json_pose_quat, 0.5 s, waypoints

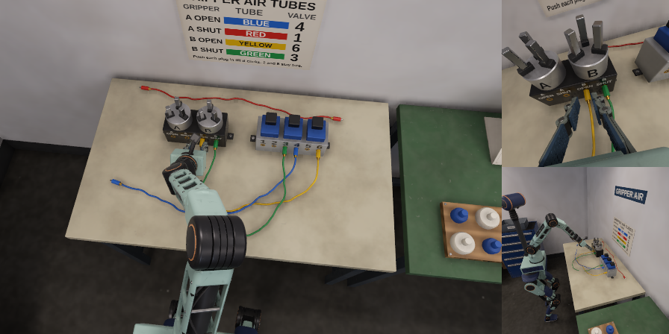R 648 89 86, 68 2 -73, 3 -100 0, 29. Base. Camera 141 -130 1186, 38 3 -92, 11 -99 1
{"arm": {"position": [0.648, 0.089, 0.086], "rotation": [0.005, -0.931, -0.012, -0.366], "gripper": 0.029}, "base": [0.000, 0.000, 0.000]}

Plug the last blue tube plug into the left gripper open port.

{"arm": {"position": [0.592, 0.168, 0.118], "rotation": [0.077, -0.910, -0.208, -0.350], "gripper": 0.032}}
